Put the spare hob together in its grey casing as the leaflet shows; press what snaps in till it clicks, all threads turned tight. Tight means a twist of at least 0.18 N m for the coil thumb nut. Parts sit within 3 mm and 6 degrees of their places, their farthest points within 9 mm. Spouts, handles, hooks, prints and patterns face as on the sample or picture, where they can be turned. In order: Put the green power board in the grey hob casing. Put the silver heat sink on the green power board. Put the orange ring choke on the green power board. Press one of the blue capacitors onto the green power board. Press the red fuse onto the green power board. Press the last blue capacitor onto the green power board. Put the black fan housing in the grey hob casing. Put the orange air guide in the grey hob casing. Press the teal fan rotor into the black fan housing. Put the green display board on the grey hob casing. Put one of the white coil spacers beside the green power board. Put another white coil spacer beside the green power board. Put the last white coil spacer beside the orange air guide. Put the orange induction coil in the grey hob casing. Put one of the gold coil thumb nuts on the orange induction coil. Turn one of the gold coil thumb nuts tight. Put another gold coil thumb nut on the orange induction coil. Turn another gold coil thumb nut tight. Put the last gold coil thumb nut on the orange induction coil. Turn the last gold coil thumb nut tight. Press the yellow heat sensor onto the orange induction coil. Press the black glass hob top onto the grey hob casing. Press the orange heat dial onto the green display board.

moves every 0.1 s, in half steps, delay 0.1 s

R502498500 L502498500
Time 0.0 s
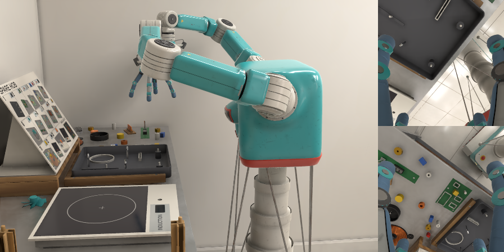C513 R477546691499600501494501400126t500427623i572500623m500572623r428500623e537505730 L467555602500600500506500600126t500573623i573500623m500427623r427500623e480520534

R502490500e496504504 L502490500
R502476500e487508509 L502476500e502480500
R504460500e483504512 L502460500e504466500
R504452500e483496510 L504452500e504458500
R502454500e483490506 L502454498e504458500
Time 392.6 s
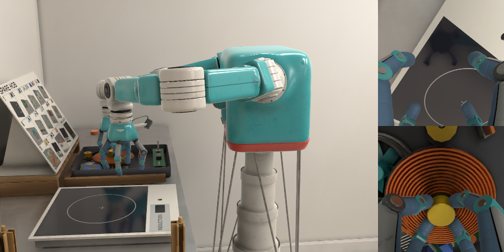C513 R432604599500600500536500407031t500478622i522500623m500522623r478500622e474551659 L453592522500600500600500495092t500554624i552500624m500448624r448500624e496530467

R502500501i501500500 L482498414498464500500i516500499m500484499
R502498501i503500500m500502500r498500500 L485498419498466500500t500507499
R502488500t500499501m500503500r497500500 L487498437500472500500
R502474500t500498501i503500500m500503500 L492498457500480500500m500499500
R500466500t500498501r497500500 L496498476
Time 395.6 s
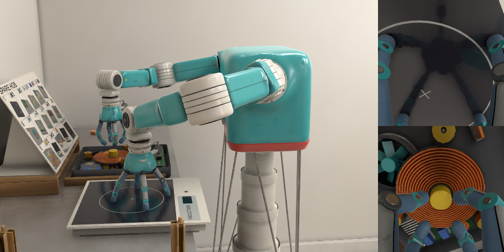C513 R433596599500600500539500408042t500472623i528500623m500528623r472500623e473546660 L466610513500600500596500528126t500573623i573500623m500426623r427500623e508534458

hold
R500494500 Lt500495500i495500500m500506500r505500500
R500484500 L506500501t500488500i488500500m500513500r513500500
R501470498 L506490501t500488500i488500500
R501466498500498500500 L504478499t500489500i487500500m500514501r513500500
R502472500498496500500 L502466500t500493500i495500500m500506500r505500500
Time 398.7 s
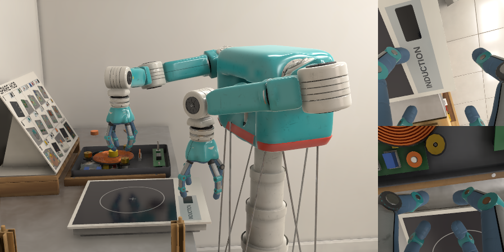C513 R447589563500600500568500427042t500472623i528500623m500528623r472500623e465543634 L507596493500600500580500560095t500554623i555500623m500446623r446500623e565528454

hold
hold
hold
R500498500
R507500495498500500500t500492500i509500500m500508500r492500500 L496498500500494500500 B500500500
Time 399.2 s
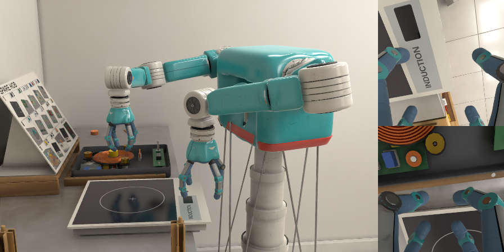C513 R447589563500600500569500427042t500472623i528500623m500528623r472500623e465543634 L507596493500600500580500560095t500554623i555500623m500446623r446500623e566528454

R518502484492498499500t500483500i517500500m500517500r483500500 L486498497502480500500
R535506469486494501500t500477500i524500500m500524500r476500500 L477496492506462501500
R542514458478494500500t500481500i520500500m500520500r480500500 L457498488510446499500
R547520449474494499500m500513500r487500500 L447500485510436497500
R552518447474492499500 L447498485511432495500
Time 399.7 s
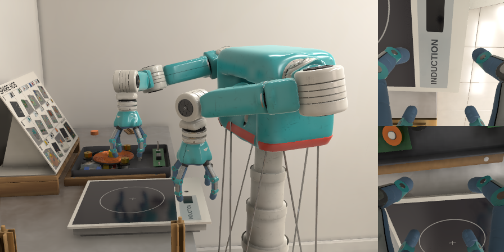C513 R455592555501599487572491431089t500448623i551500624m500551623r449500623e466546633 L500596490500600506556495582095t500554623i555500623m500446623r446500623e564529454

R549512455478492500500 L449496485511432495500
R536510465484494500500 L447496483511432493500
R520506480490498501500 L447498483509432491500
R511502491 L447498485509430491500
L449496485509430489500e467506513
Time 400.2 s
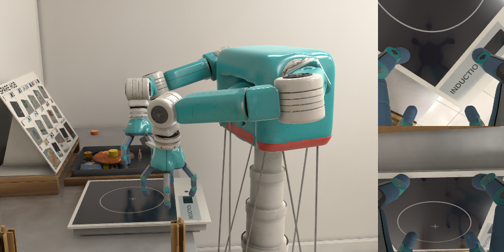C513 R463596545501596472575480436095t500446623i554500623m500554623r446500623e467553633 L485596486500599516495484599095t500554623i555500623m500446623r446500623e555533456

L450496481511430487500e464504515
R502498498500498500500 L450498481511432487500
L453500483509434487500
L459498486507444487500
L471496491505460490500
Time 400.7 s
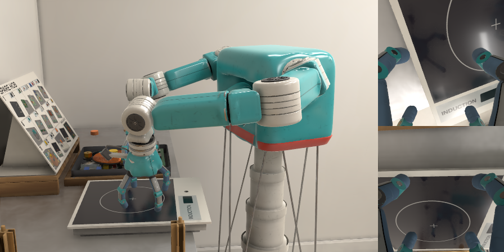C513 R464596545502596472575480437095t500446623i554500623m500554623r446500623e468553632 L472596481499597525437480575095t500554623i555500623m500446623r446500623e545536461

R500496502 L482496496503476494500
L494498497502490498500
hold
L502496500500500500500
L502496500
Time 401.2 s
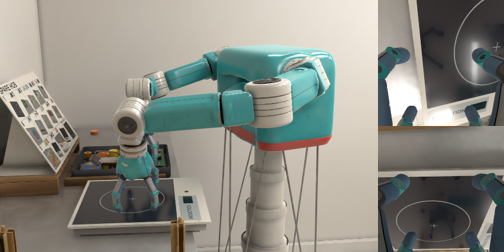C513 R464596545502596472575480437095t500446623i554500623m500554623r446500623e468553632 L468596480498596528425480563095t500554623i555500623m500446623r446500623e541537463

hold
R504506500 L504508500
R508528499500498500500 L506528503500498500500
R510546499 L508544503
R508552499500498500500 L508552503500498500500
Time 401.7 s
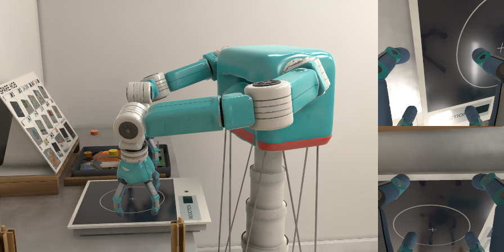C513 R464600545502596472576480437095t500446623i554500623m500554623r446500623e468554632 L469600481499596528424481563095t500554623i555500623m500446623r446500623e541538463

R506550497 L506550505498498502500
R505540494 L503540508
R503528490 L501526512500500500500
R504510484 L500510516
R504500484 L500500516
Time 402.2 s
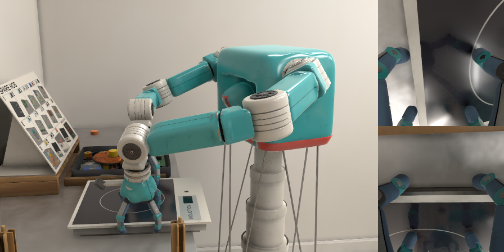C513 R465611543502596472576480438095t500446623i554500623m500554623r446500623e471560631 L469611483498596527424481562095t500554623i555500623m500446623r446500623e541544463

hold
hold
Li499500500
hold
Ri499500500 Li484500500m500516500
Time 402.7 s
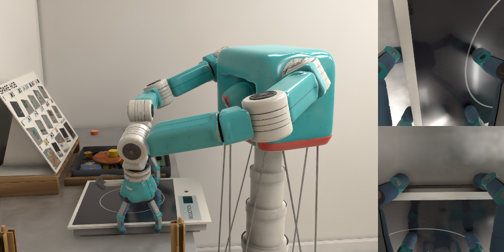C513 R465611542502596473576481438097t500444623i555500623m500554623r446500623e472560629 L469611484498596527424481562097t500554623i556500623m500444623r446500623e540544464

Rt500502501
Ri498500500 Li487500500m500513500
Li493502500m498507500
Rt500503500 Li495503500m497505500
Ri497500500 Li497503500m497503500
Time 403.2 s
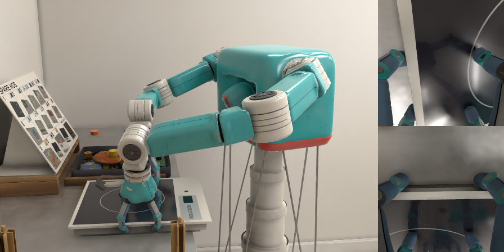C513 R465611542502596473576481438097t500444623i556500623m500554623r445500623e472560629 L469612483498596527424481562091t500555623i550500623m500450623r445500623e540544464

Li497504500m496503500
Ri497500500
Ri497500500
hold
Rt500503500
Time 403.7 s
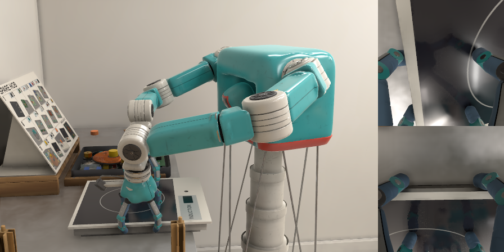C513 R465611542502596473576481438096t500445623i555500623m500554623r445500623e472560629 L469612483498596527424481562092t500555623i551500623m500449623r445500623e540544464

Ri497500501
Ri496500501
Rt500517500i485500500
Rt500522500
Rt500519500
Rt500513500i493502500r502500500
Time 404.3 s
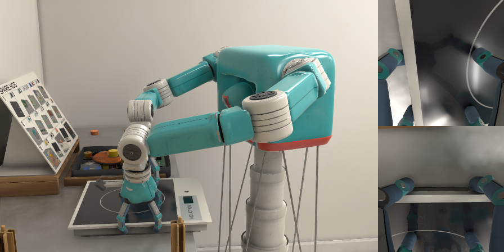C513 R465612542502596473576481437089t500453624i549500623m500555623r444500623e472560629 L469612483498596527424481562093t500555623i552500623m500448623r445500623e540544464

Rt500509500i498503500m500499500r503500501
Rt499508500i500504500
Rt499507500i501504500
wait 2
Ri497500500
Ri494500500
Ri492500500
Ri491500500
Ri492500500 L499492510
R507490495i493500500 L499490510
R507486495 L499486510
R505480494 L499480510
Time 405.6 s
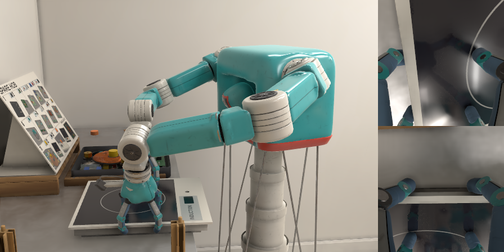C513 R465611542502596473576481437088t500453625i548500623m500554623r445500624e471560629 L469612483498596527424482562093t500555623i552500623m500448623r445500623e541544463

R505478494 L499478510
R505478494 L497478510
R505480494r501500500 L497480510
hold
R507490495
